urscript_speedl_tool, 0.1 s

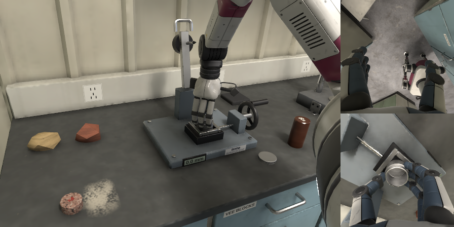R 126 409 743, -1 100 -1, -37 -2 -93, 46, tips 0 -33 145, 23 23 147, 0 31 147, -23 17 147. L -224 421 45, 1 100 0, 37 0 93, 126, tips 0 76 145, 23 -74 147, 0 -74 147, -23 -74 147. Camera 503, 2 47 88, 100 -3 0

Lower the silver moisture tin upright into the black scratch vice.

speedl(in_tool([0.000, 0.000, 0.000, 0.00, 0.00, 0.00]), a=5) # right
rq_move(156) # right
set_thumb([0.000, -0.015, 0.002]) # right
set_index([0.000, 0.014, 0.002]) # right
set_middle([0.000, 0.013, 0.001]) # right
set_ring([0.000, 0.018, 0.001]) # right
speedl(in_tool([0.000, 0.000, 0.000, 0.00, 0.00, 0.00]), a=5) # left
rq_move(0) # left
set_thumb([0.000, 0.000, 0.000]) # left
set_index([0.000, 0.000, 0.000]) # left
set_middle([0.000, 0.000, 0.000]) # left
set_ring([0.000, 0.000, 0.000]) # left
